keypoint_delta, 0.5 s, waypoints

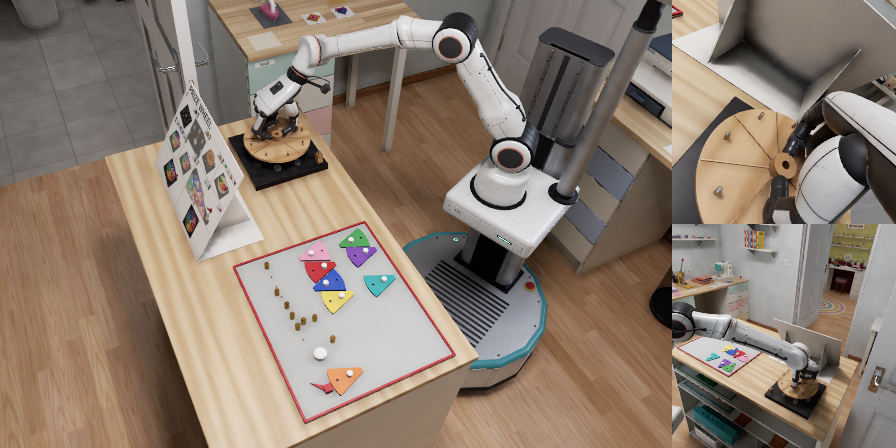R -127 1193 1382, 0 100 -4, -90 -2 -44, 15, tips 25 40 155, 25 89 157, 9 64 89, -14 61 79, -31 59 72. Base. Camera 1267, 4 75 66, 100 -5 0

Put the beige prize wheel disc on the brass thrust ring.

R499509500487499493514500506t502513496i502489495m500500500r500500500l501500501 B500501500
